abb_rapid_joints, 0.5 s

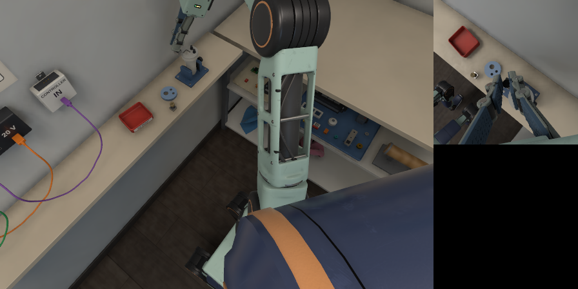R joints 51 32 19 74 16 75 -91, 536 -263 169, 26 33 -91, 78 -62 0, 13. Torso joints 231. Base. Camera 44 178 756, 28 -37 -89, -79 -61 0
MoveAbsJ [51.1,31.8,18.6,73.8,15.7,75.1,-90.8], vmax, fine, tool0;
g_MoveTo 13.4;
Set_torso [231.1];
Set_base [0.0,0.0,0.0];

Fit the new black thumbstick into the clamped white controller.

MoveAbsJ [52.7,34.2,17.3,69.5,15.3,76.9,-91.0], vmax, fine, tool0;
g_MoveTo 0.0;
Set_base [-0.1,0.1,0.0];
